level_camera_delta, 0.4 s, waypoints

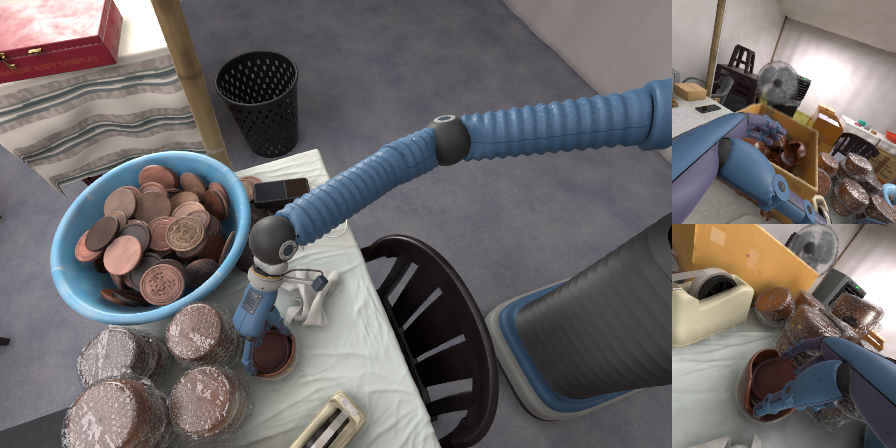R -159 739 147, 9 97 -22, -60 -12 -79, 44, tips 20 11 148, 24 108 143, 6 31 68, -9 28 62. L 151 445 -153, -83 38 41, 47 5 88, 116, tips 15 27 139, 23 -111 142, 6 -111 142, -11 -111 137. Camera 785, -4 87 49, 100 4 0

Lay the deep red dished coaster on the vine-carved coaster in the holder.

R500500500500500500498t504499500i500501500m500500500r500500500 L500500500
